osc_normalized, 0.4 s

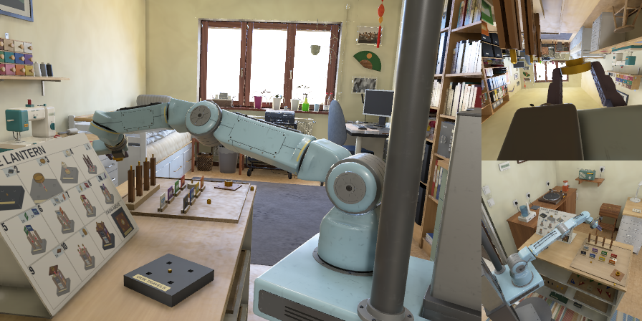R 857 -38 163, 43 -69 -58, 76 63 -18, 40. Base. Camera -179 821 413, 54 -82 -19, -83 -56 4

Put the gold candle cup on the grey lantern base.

[-0.266, -0.037, 0.168, 0.003, -0.015, -0.024, 0.14, 0.000, 0.000, 0.000]
